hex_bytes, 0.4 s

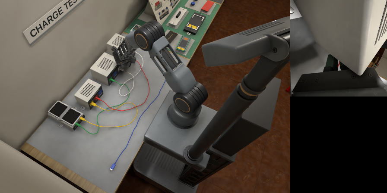R -42 1000 891, 32 74 59, 35 -67 65, 9. Base. Camera 1050, 3 85 52, 100 -4 0

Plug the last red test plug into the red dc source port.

7F38097FB800800800C0B800800800
